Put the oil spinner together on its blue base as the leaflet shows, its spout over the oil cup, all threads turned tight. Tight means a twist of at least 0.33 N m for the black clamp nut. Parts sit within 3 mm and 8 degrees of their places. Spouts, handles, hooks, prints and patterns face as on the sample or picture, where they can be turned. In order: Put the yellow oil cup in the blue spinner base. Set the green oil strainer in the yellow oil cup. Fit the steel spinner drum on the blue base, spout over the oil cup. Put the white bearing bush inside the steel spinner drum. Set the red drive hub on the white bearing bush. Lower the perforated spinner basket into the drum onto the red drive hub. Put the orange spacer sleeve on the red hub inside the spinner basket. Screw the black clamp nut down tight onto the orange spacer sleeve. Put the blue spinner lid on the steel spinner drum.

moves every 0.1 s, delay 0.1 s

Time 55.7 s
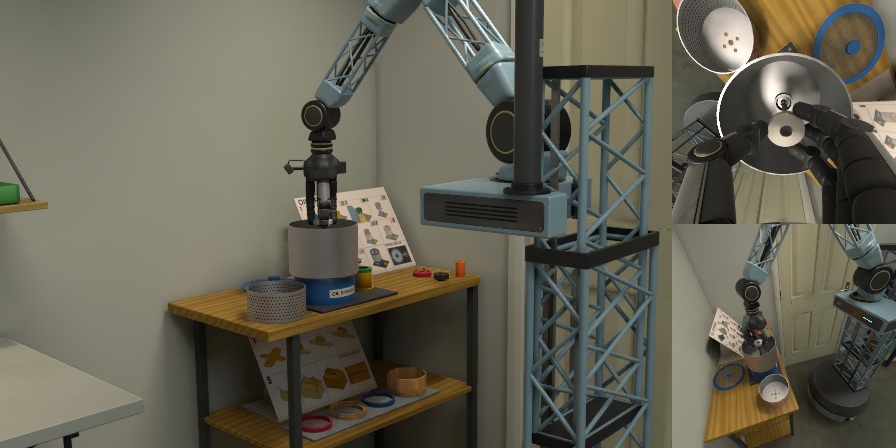C509 R490591827500600502492498600045t500468676i530519677m500536679r470519677e556436783

R500503500
R501507500
R500514500
R500520500
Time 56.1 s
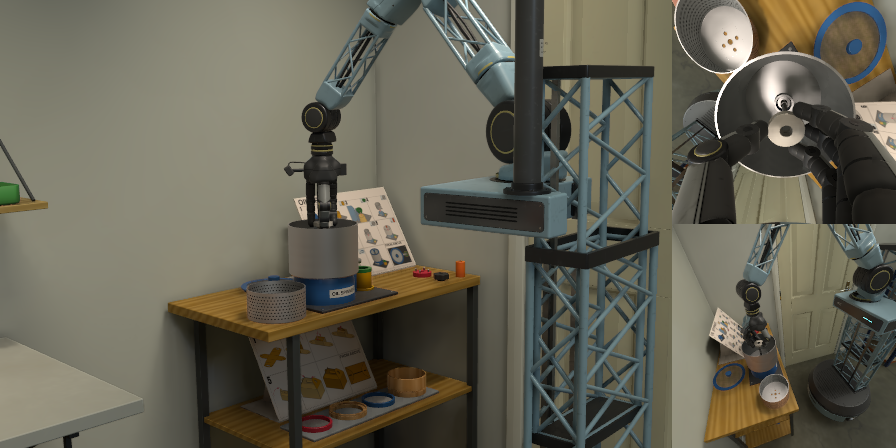C509 R490594827500600502492498600045t500468676i530519677m500536679r470519677e555437784

R500527501
R501532501t500515496i500493497
R500531501
R500525499
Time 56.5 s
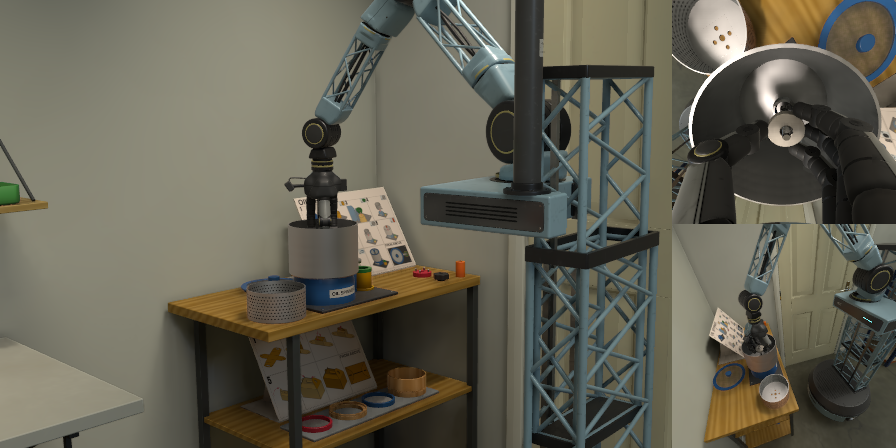C509 R489608827500600502492498600045t500468676i530519677m500536679r470518677e549444789

R500515500
R501507500
hold
hold
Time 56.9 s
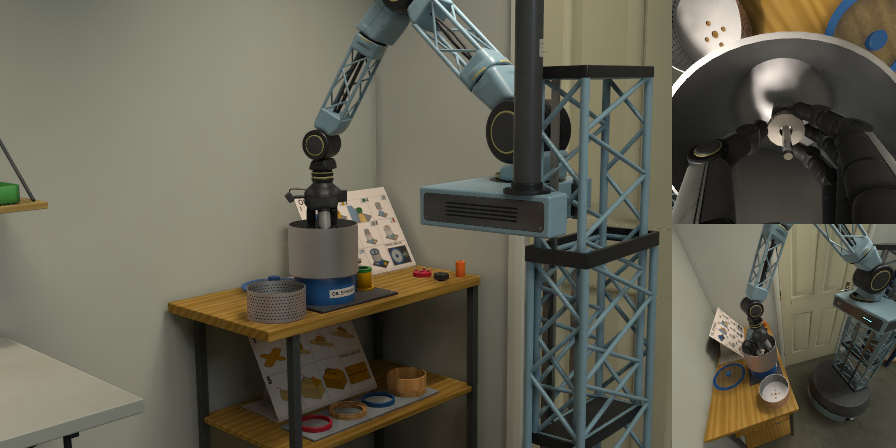C509 R490611827500600502492498600045t500468676i530519677m500536679r470518677e547446790

R500500500
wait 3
R499501500
R499503500
R499504500
R500503500
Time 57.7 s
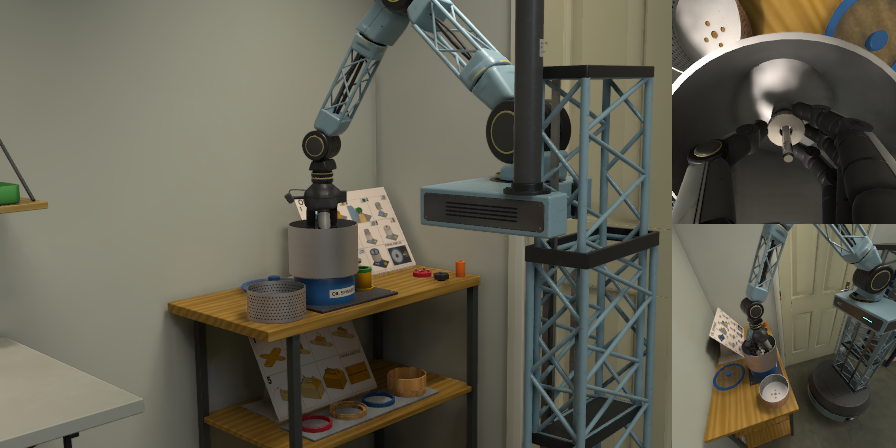C509 R489612827500600502492498600045t500468676i530519677m500536679r470518677e547447790

R500502500
R500502500e501502502
R500502500e500502503
R500502500e500502502
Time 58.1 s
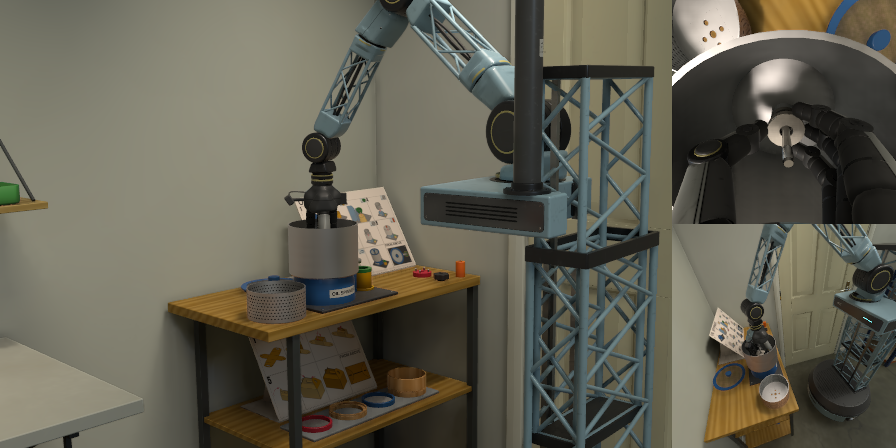C509 R489613827500600502492498600045t500468676i530519677m500536679r470518677e547448791

R500503500e498502501
R500505500e498503501
R500505500e497503502
R500506500e497504502
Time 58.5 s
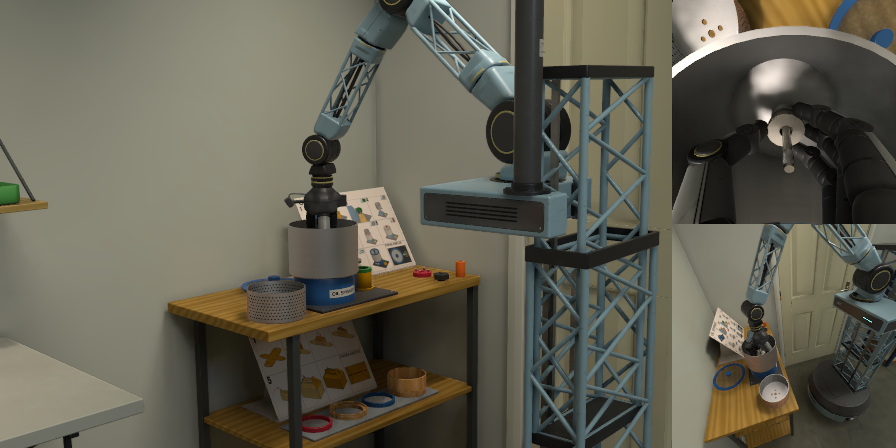C509 R489615827500600502492498600045t500468676i530519677m500536679r470518677e546449792

R500506500e497504502
R500506500e497504502
R500505500e497504501
R500506500e497504501
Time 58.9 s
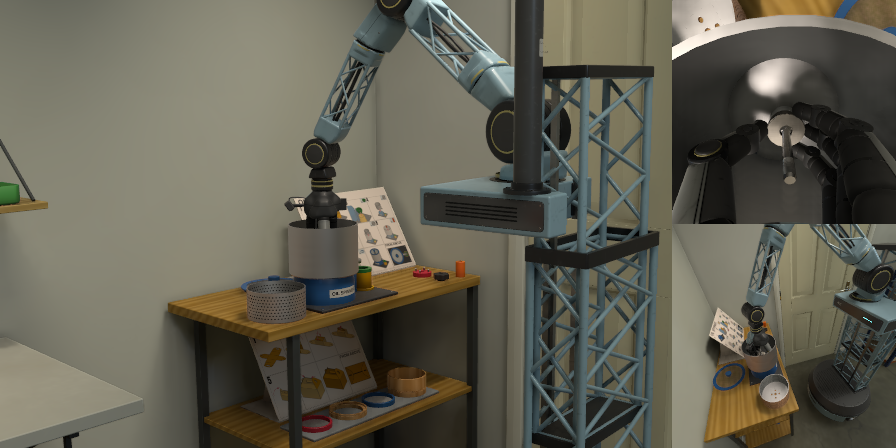C509 R489617827500600502492498600045t500468676i530519677m500536679r470518677e545450792

R500505500e498504501
R500504500e498502501
R500504500e498503502
R500505500e498503502
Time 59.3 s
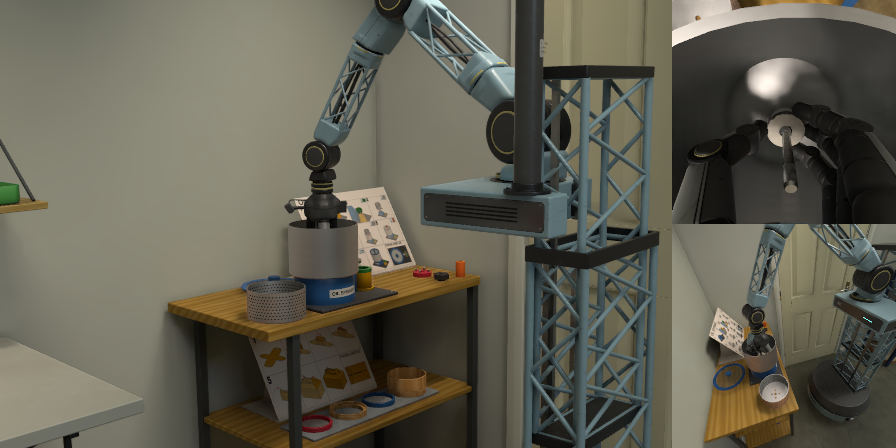C509 R489618827500600503492497600045t500468676i530519676m500536678r470518677e544451793

R500505500e498504502
R500506500e498504502
R500507500e498504502
R500500500
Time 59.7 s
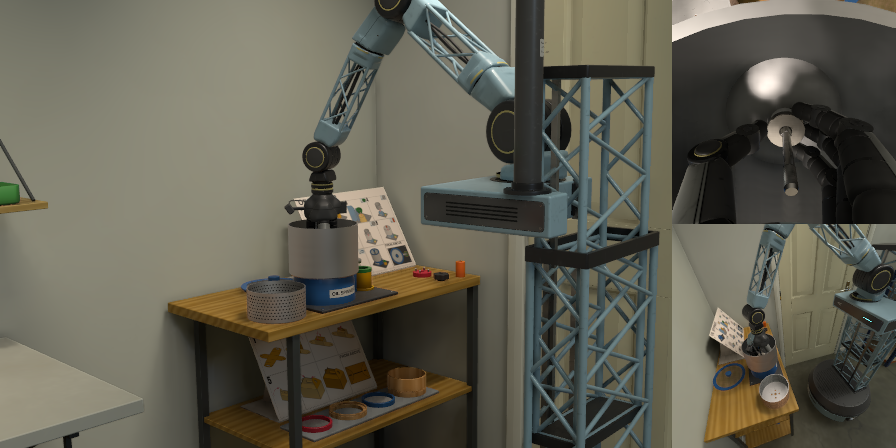C509 R489619827500600503492497600045t500468676i530518676m500536678r470518677e544451793

Rt500515496i500496499
hold
hold
hold
